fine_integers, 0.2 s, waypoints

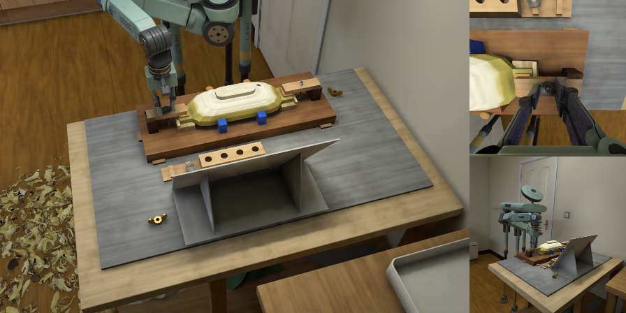R 499 -245 131, 0 0 -100, 0 -100 0, 28. Base. Camera 1520 -328 1120, -60 18 -78, 28 96 1
49906,-24488,13053,-31391,33,-54,2764,0,0,0

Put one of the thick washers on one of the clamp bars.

49894,-24485,13037,-31444,-51,16,2363,-6,45,0
